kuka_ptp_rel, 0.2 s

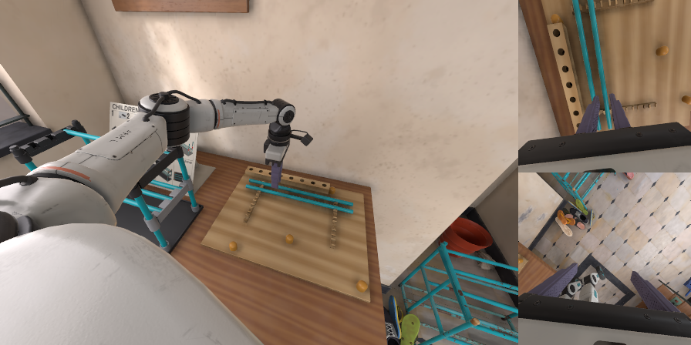R joints 30 107 -17 123 -70 93 -118, 300 -420 266, 0 0 -100, -57 -82 0, 128. L joints 86 40 -99 59 94 -79 -51, 585 352 83, 0 0 -100, -93 -36 0, 25. Torso joints 394. Base. Head 40 40. Camera 135 55 573, 59 49 -64, 64 -77 0

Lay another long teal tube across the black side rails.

R: PTP_REL {A1 0.03, A2 0.01, A3 -0.06, A4 -0.01, A5 -0.01, A6 -0.03, A7 -0.03}
L: PTP_REL {A1 -1.26, A2 -0.69, A3 0.11, A4 -0.96, A5 -0.32, A6 1.03, A7 -0.19}
